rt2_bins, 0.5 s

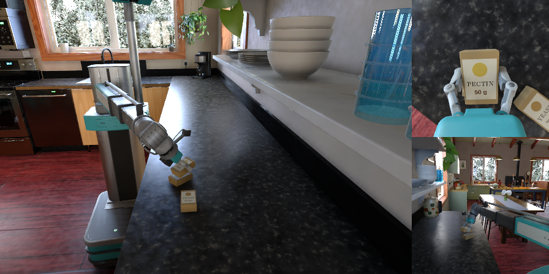R 722 373 980, -33 50 -80, 83 55 0, 49. Camera 1513 307 1418, -91 17 -38, 19 98 -1

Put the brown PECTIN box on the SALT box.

0 122 122 111 90 102 130 88
